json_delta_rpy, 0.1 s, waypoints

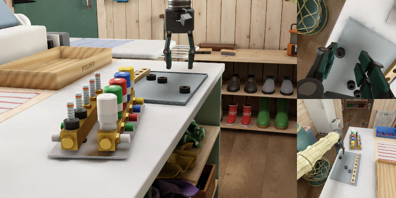R 572 -51 106, 0 1 -100, 100 5 0, 48. Camera 471 1144 350, 15 -95 -28, -99 -15 -2

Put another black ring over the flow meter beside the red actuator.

{"arm": {"position": {"x": -12.5, "y": -22.3, "z": -20.8}, "rotation": {"roll": 0.0, "pitch": 0.4, "yaw": 0.1}}}
